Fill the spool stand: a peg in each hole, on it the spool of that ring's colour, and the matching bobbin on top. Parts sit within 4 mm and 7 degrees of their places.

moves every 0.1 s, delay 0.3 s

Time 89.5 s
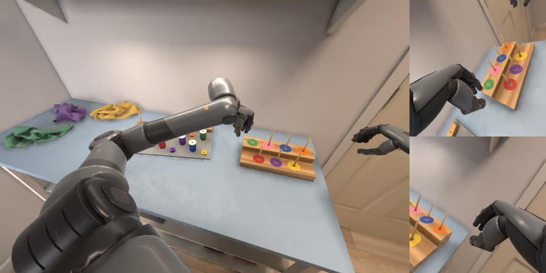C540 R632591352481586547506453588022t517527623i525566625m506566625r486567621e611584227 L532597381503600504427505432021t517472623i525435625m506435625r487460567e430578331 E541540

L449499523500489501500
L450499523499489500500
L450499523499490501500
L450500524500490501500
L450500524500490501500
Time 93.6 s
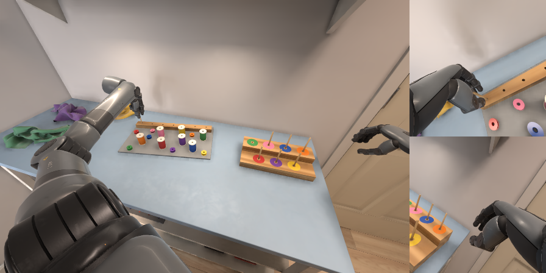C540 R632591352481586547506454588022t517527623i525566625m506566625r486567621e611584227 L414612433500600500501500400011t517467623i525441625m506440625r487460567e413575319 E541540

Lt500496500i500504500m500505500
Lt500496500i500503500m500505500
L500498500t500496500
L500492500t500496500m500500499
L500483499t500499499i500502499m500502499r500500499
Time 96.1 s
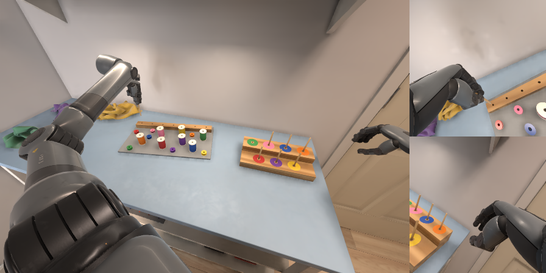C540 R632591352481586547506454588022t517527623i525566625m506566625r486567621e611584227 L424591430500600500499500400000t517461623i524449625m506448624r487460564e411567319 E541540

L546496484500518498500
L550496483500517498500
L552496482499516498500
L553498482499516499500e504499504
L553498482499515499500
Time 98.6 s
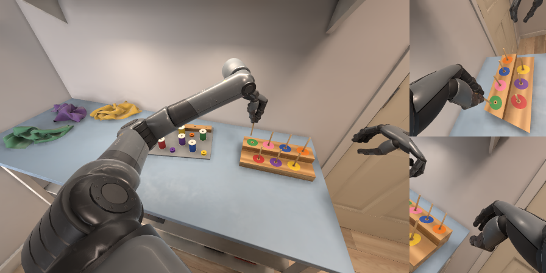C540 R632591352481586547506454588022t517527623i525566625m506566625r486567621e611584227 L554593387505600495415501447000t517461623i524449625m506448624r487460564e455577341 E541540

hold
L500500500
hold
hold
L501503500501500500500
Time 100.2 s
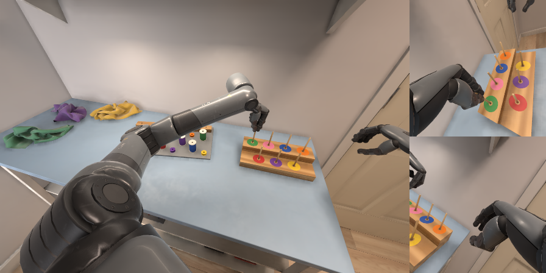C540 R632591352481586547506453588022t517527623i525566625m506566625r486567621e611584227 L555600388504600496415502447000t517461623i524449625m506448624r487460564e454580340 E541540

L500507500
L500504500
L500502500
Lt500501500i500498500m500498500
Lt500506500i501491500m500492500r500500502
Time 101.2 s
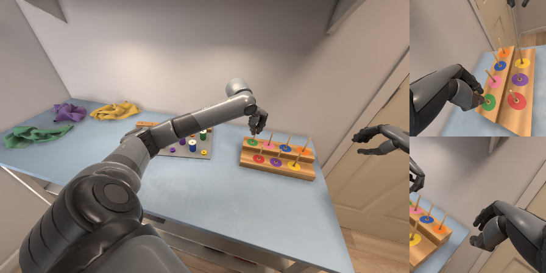C540 R632591352481586547506453588022t517527623i525566625m506566625r486567621e611584227 L555604388504600496415502447012t517468624i525442624m506439624r487460566e454582339 E541540

hold
hold
Lm500501500
hold
hold
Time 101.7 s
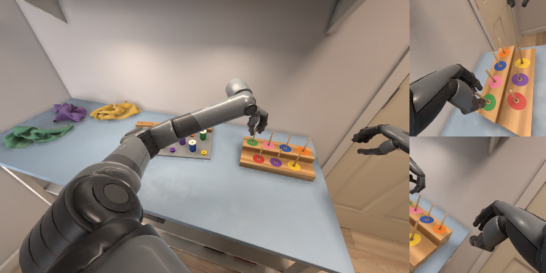C540 R632591352481586547506453588022t517527623i525566625m506566625r486567621e611584227 L555604388504600496415502447020t517471623i525435625m506434624r487460567e454582339 E541540

hold
hold
hold
hold
L500492500
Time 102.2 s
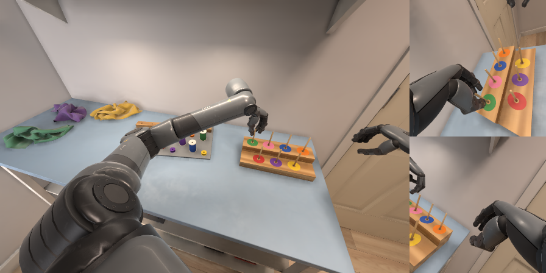C540 R632591352481586547506453588022t517527623i525566625m506566625r486567621e611584227 L555604388504600496415502447020t517471623i525435625m506435624r487460567e454582339 E541540

L499483500
L495470501
L489462501t500503500i500497500m500497500
L473467503500501500500t500509500i501492500m500491500
L457480505500502501500t500512500i501489500m500488500e466487496
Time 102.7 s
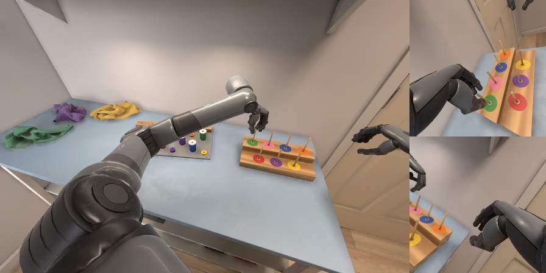C540 R632591352481586547506454588022t517527623i525566625m506566625r486567621e611584227 L554600388504600496415502447020t517471623i525435625m506435624r487460567e454579340 E541540

L448493506500502501500i501491500
L445502507500502501500
L446508509501502501500
L447509510501502501500
L449510512500502501500
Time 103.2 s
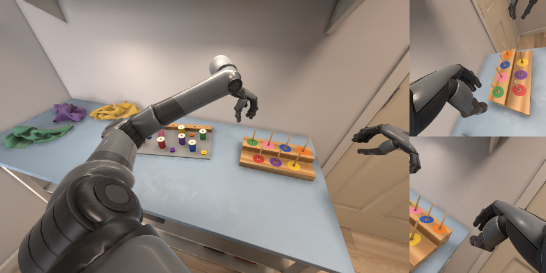C540 R632591352481586547506453588022t517527623i525566625m506566625r486567621e611584227 L532588390504600497414502449044t517483624i526423625m506423624r487460567e437573337 E541540

L449510516500502502500
L450509519500502502500
L451509521500502501500
L451510524500502501500
L453511526501502501500
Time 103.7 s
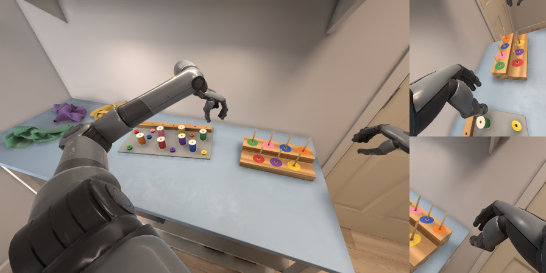C540 R632591352481586547506453588022t517527623i525566625m506566625r486567621e611584227 L506593397502600499412501452045t517484624i526423625m506423624r487460567e421571328 E541540

L455515526501502501500
L458520524501502502500
L466527519
L476531514
L487527508
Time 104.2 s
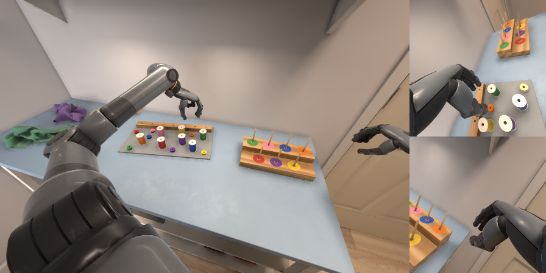C540 R632591352481586547506453588022t517527623i525566625m506566625r486567621e611584227 L480600410501600500410501455045t517484624i526423625m506423624r487460567e418573325 E541540

L496518503
L500510499
L500504499
hold
hold
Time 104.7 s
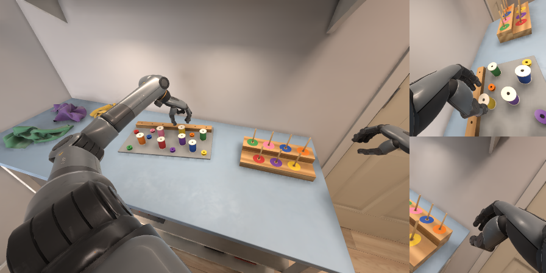C540 R632591352481586547506454588022t517527623i525566625m506566625r486567621e611584227 L471613415500600500410500456045t517484624i526423625m506423624r487460567e419577324 E541540

hold
L499504501
L498509502
L498515503
L499518502
L499516501
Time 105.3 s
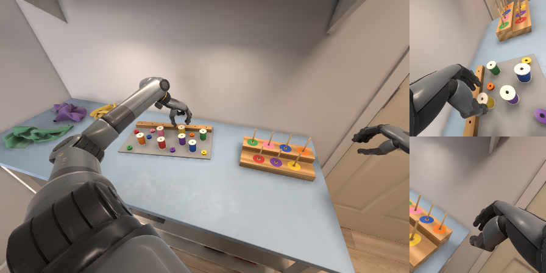C540 R632591352481586547506453588022t517527623i525566625m506566625r486567621e611584227 L471615415500600500410500456045t517484624i526423625m506423624r487460567e419578324 E541540

L500511500
L500506499
hold
L500500500
Lt500497500i500503500m500503500
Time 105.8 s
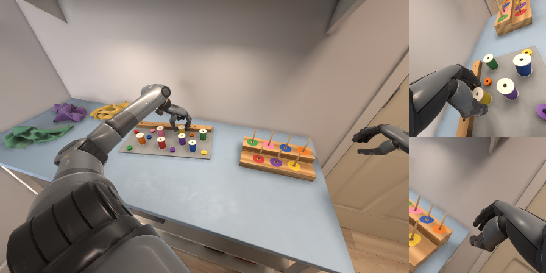C540 R632591352481586547506453588022t517527623i525566625m506566625r486567621e611584227 L471622416500600500410500456045t517484624i526423625m506423624r487460567e420581324 E541540

Lt500494500i500505500m500505500
hold
Lt500496500i500505500m500505500
Lt500496500i500505500m500505500
Lt500496500i500505500m500505500
Lt500499500i500505500m500502500
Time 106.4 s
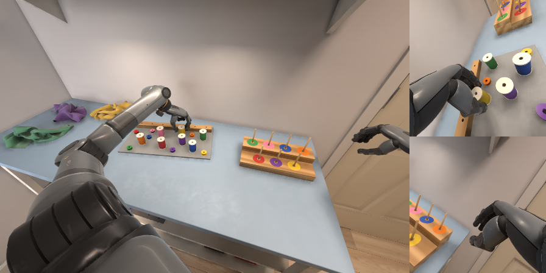C540 R632591352481586547506453588022t517527623i525566625m506566625r486567621e611584227 L470622416500600500410500456035t517479624i526427625m506427624r487460567e420581324 E541540

Lt500499500i500501500
Lt500494499i500501499m500502499r500500498
Lr500500497
L500498500t501493499i500503500m500503499
L500492500i500503500r500500497
L500484500m500504499r500500497
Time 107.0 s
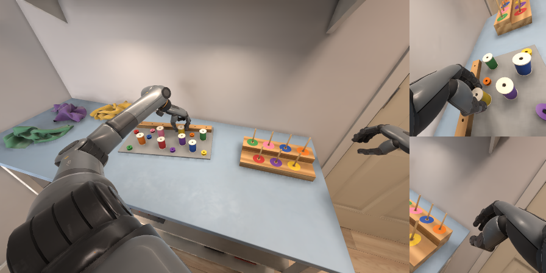C540 R632591352481586547506453588022t517527623i525566625m506566625r486567621e611584227 L470622416500600500410500456030t517477624i525431624m506431625r487460565e420581324 E541540

L500476500r500500497
L500470500e497486503
L500472500t500494499r500499498e497486503
L500480500
L500490500
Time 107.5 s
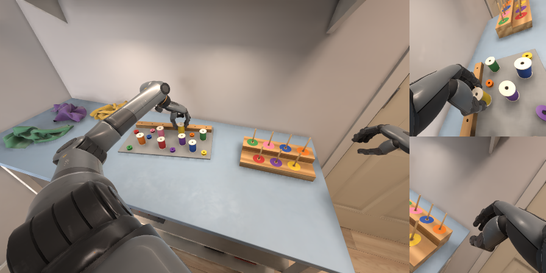C540 R632591352481586547506454588022t517527623i525566625m506566625r486567621e611584227 L470615416500600500410500456029t517476624i525431625m506431625r487460561e419576325 E541540

hold
hold
L500500499
hold
L500498500
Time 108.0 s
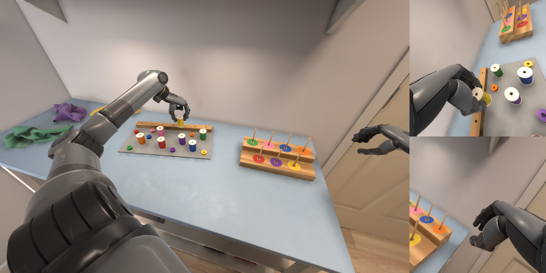C540 R632591352481586547506454588022t517527623i525566625m506566625r486567621e611584227 L470607416500600500410500456029t517476624i525431625m506431625r487459559e419574325 E541540

L501492500
L505485498
L515477492
L527472486500501500500
L537474482500503500500
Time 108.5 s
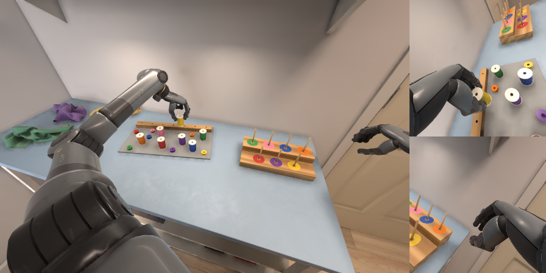C540 R632591352481586547506454588022t517527623i525566625m506566625r486567621e611584227 L471604416500600500410500456029t517476624i525431625m506431625r487459559e419573325 E541540

L544480479500505500500
L547487478499506500500
L549490477499506499500
L549492476499506499500
L549493476500506499500
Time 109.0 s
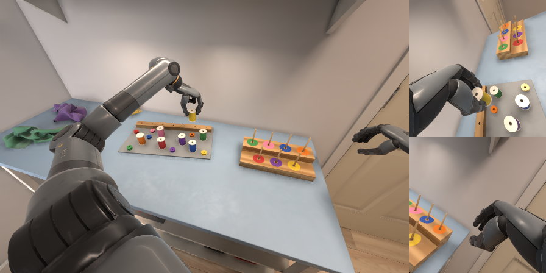C540 R632591352482586547506454588022t517527623i525566625m506566625r486567621e611584227 L492592406499600500408499462029t517476624i525431625m506431625r487459559e422570329 E541540

L549494476500505499500
L549494477500505500500
L549493477500505500500
L549493477500504499500
L549494476500504499500
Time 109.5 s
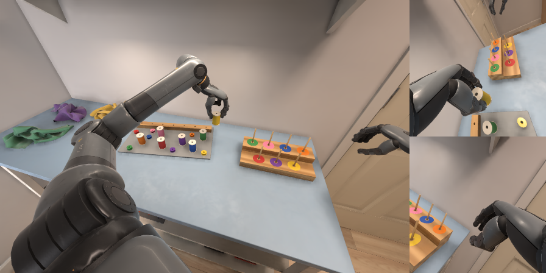C540 R632591352482586547506454588022t517527623i525566625m506566625r486567621e611584227 L519589394500600499404499472029t517476624i525431625m506431625r487459559e432572335 E541540

L549493476500505499500
L549493477499505499500
L548494477499505499500
L548494477500505500500
L549493476500505500500
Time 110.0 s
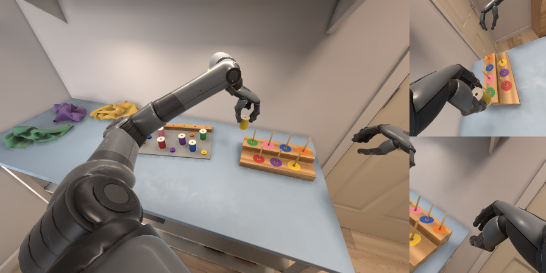C540 R632591352482586547506454588022t517527623i525566625m506566625r486567621e611584227 L549585380500600498402500481029t517476624i525431625m506431625r487459559e449573341 E541540

L549494476500506499500
L548497477500507499500
L548500477500506499500
L547505477500505499500
L541514480
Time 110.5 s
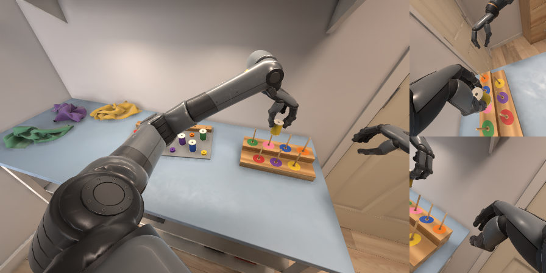C540 R632591352482586547506454588022t517527623i525566625m506566625r486567621e611584227 L573582369500600498400499491029t517476624i525431625m506431625r487459559e472572343 E541540

L532521485e521503494
L518521492
L505516497
L499510499
L499505500
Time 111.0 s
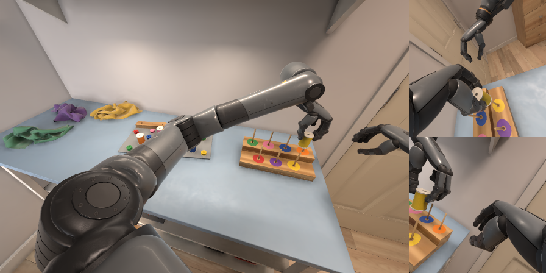C540 R632591352481586547506454588022t517527623i525566625m506566625r486567621e610584227 L592590360500600498400500496029t517476624i525431625m506431625r487459559e486572341 E541540

hold
hold
hold
hold
hold
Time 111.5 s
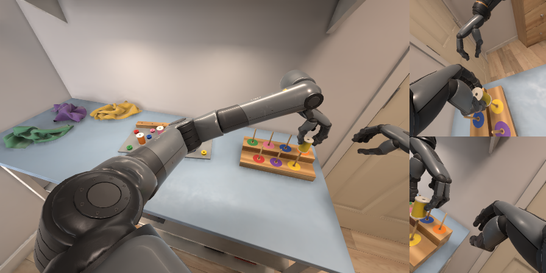C540 R632591352481586547506453588022t517527623i525566625m506566625r486567621e611584227 L592593360500600498400500496029t517476624i525431625m506431625r487459559e486574340 E541540

hold
L500499500
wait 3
L501505501
L501510501500500501500
L501511501
L501509501
L500509500
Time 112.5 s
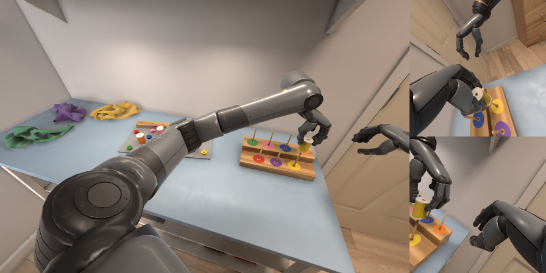C540 R632591352481586547506453588022t517527623i525566625m506566625r486567621e611584227 L593595360500600498400499496029t517476624i525431625m506431625r487459559e486574340 E541540

L499512500
L500519500
L500526499
L500529499
L500529500
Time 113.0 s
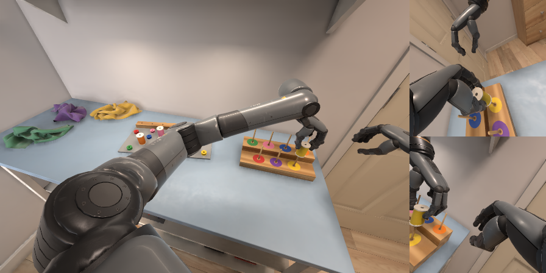C540 R632591352481586547506453588022t517527623i525566625m506566625r486567621e611584227 L593602360499600498400499496029t517476624i525431625m506431625r487459559e486577339 E541540

L500522500
L500515499
L500508499
L499504500t499496499m500502500
Lt500499500i500501500m500501500
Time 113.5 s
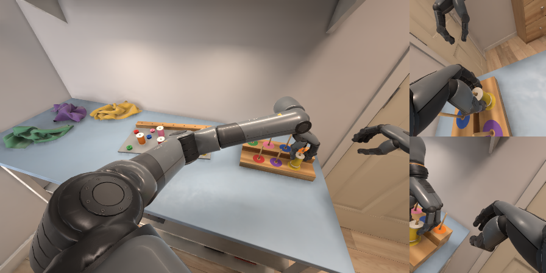C540 R632591352481586547506454588022t517527623i525566625m506566625r486567621e611584227 L593615360499600498400499496029t517476624i525431625m506431625r487459559e485583337 E541540

L500500500t500501500i500499500m500499500
Lt501501500i500498500
Lt500502500i500498500m500498500
Lt500502500i500497500m500497500
Lt500505500i501494500m500494500r500500501
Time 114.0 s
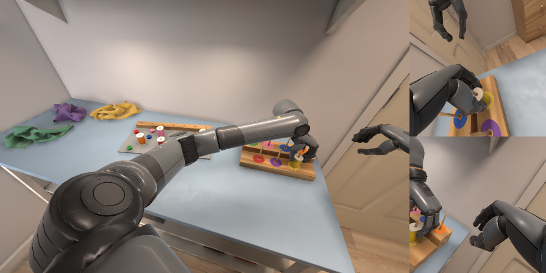C540 R632591352481586547506453588022t517527623i525566625m506566625r486567621e611584227 L593616360499600498400499496032t517478624i526430625m506430625r487459559e484583337 E541540

Lt500505500i501493500m500494500r500501504
Li500495500r500501505
Li500498500r500501505
hold
Lr500500502
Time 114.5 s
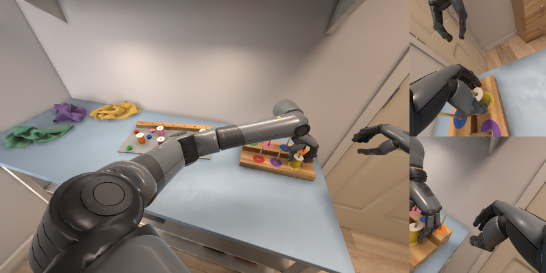C540 R632591352481586547506453588022t517527623i525566625m506566625r486567621e611584227 L593616360499600498400499496044t517483624i526423625m506423625r487460563e484583337 E541540

hold
Lr500500501
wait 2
L500492500
L500483500
L499469500
L497459500
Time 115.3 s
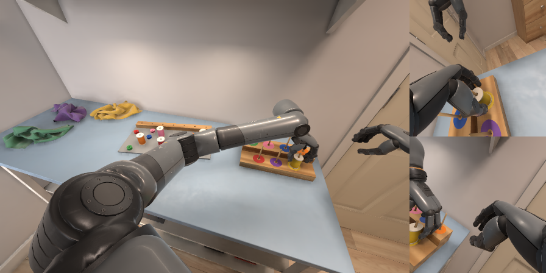C540 R632591352481586547506454588022t517527623i525566625m506566625r486567621e611584227 L593615360499600498400499496045t517484624i526423625m506423625r487460567e484583337 E541540

L487455502
L473459503
L460469505500496501500
L452478506500493501500e458494508
L448485507500492500500e452496505
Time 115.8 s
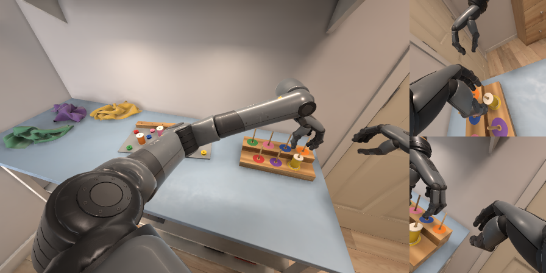C540 R632591352481586547506453588022t517527623i525566625m506566625r486567621e611584227 L587595361500600498400500495045t517484624i526423625m506423625r487460567e481576341 E541540

L446489507500493500500e450500500
L446493507500493501500
L446495508500493501500
L446497510499493501500
L447499512499494501500
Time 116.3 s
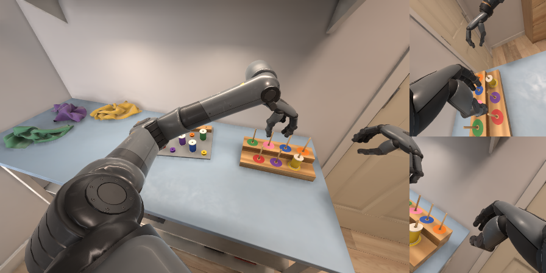C540 R632591352481586547506453588022t517527623i525566625m506566625r486567621e611584227 L560586364500600499402500482045t517484624i526423625m506423625r487460567e456575342 E541540

L448501514500494500500
L448503515500493500500
L448505517500493501500
L449506519500494501500
L450508521500494501500
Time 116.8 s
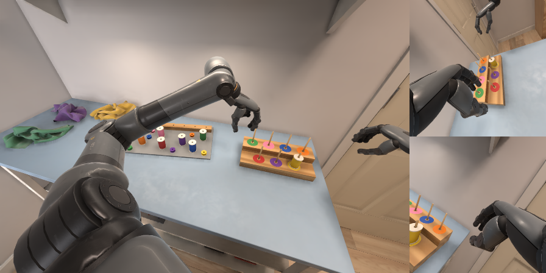C540 R632591352481586547506453588022t517527623i525566625m506566625r486567621e611584227 L531586371501600499405500470045t517484624i526423625m506423625r487460567e430573334 E541540

L452510522500493501500
L453512524500493501500
L453514526500493500500
L454516526500493500500
L455518525500492501500
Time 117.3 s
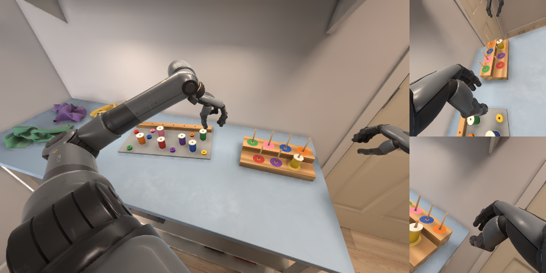C540 R632591352481586547506453588022t517527623i525566625m506566625r486567621e611584227 L501591383500600500410500457045t517484624i526423625m506423625r487460567e415574322 E541540

L457521525500492501500
L460525523500494501500
L467530519501496501500
L476532514
L487526508500500500500
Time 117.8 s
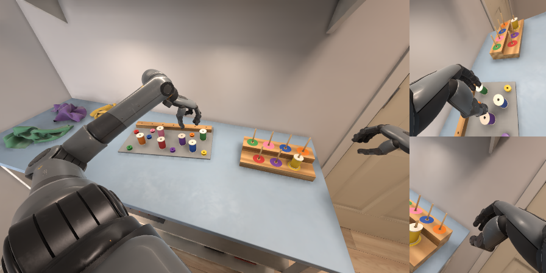C540 R632591352481586547506453588022t517527623i525566625m506566625r486567621e611584227 L480601395500600499415500447045t517484624i526423625m506423625r487460567e410580314 E541540

L496517502
L500509500
L500504499
hold
hold
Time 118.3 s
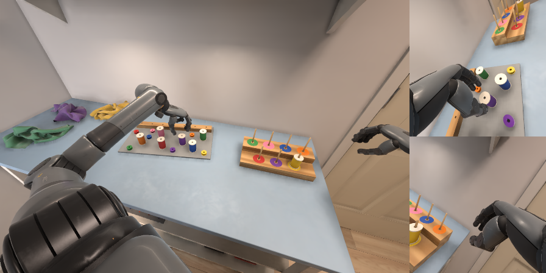C540 R632591352481586547506454588022t517527623i525566625m506566625r486567621e611584227 L473613399500600500416500446045t517484624i526423625m506423625r487460567e410584311 E541540

L501500500
hold
L500500500
L500504500
L501509500
L501514500
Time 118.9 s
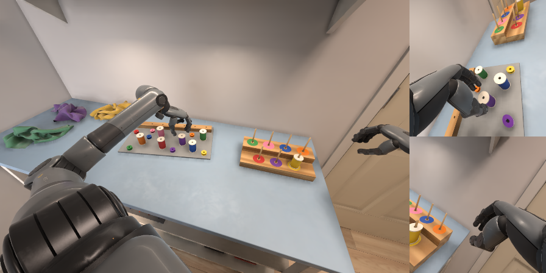C540 R632591352481586547506453588022t517527623i525566625m506566625r486567621e611584227 L473614399500600500416500446045t517484624i526423625m506423625r487460567e410584311 E541540

L501516500
L500515500
L500511500
L500506500
hold
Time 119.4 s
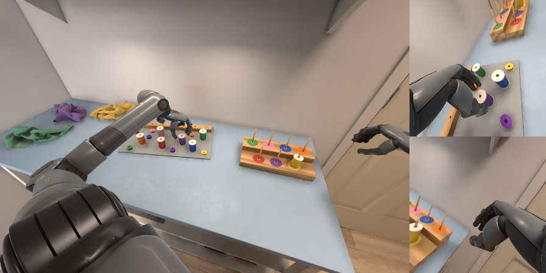C540 R632591352481586547506454588022t517527623i525566625m506566625r486567621e611584227 L473621399500600500416500446045t517484624i526423625m506423625r487460567e411586310 E541540

hold
Lt500497500i500504500m500503500
Lt500494500i499506500m500506500
hold
Lt500495500i499506500m500506500
Lt500496500i499506500m500506500
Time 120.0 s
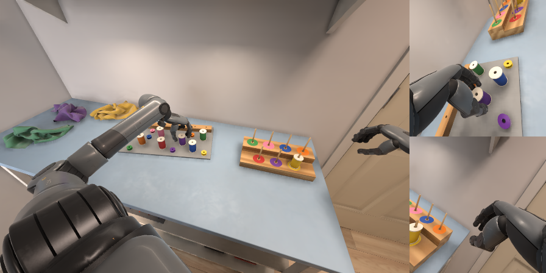C540 R632591352481586547506453588022t517527623i525566625m506566625r486567621e611584227 L473622399500600500416500446040t517482624i526426625m506426625r487460567e411587310 E541540

Lt500495500i499506500m500506500
Lt500499500i500502500m500501500
Lt500495499i500502499m500502499r500500499
L500499500t501493498i500503499r500500497
L500493500t501492498i500504499m500504498
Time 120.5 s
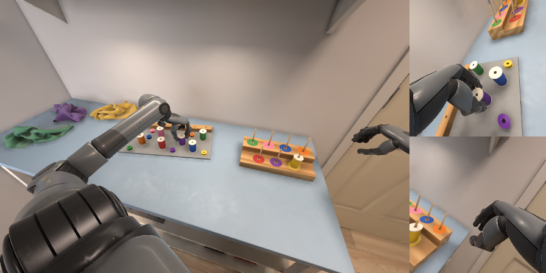C540 R632591352481586547506453588022t517527623i525566625m506566625r486567621e611584227 L473622399500600500416500446030t517478624i525432625m506432625r487460567e411587310 E541540

L500484500r500500497
L500475500t500493499r500500497
L500470500
L500473499
L500480500m500504499r500499498
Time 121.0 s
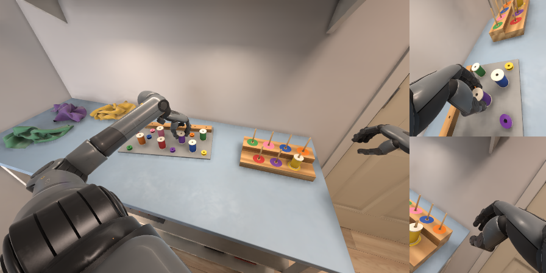C540 R632591352481586547506454588022t517527623i525566625m506566625r486567621e611584227 L473616399500600500416500446029t517477624i525432625m506432625r487460562e410585311 E541540

L500489500
hold
hold
hold
hold
